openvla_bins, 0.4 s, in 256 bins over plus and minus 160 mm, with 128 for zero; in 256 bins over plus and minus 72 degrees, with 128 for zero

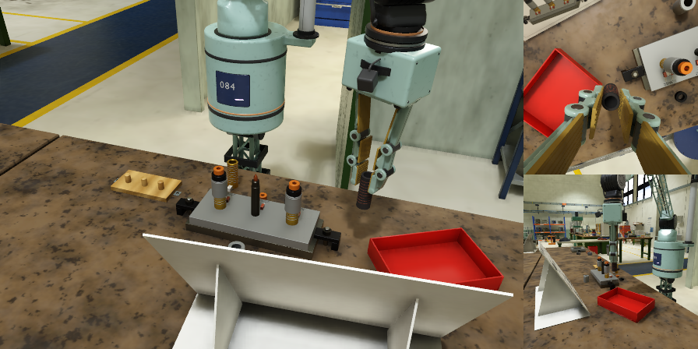R 192 1 808, -3 83 56, -69 -42 59, 25. Camera 624, 1 -84 -54

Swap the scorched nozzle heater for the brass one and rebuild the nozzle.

192 164 123 128 124 126 0
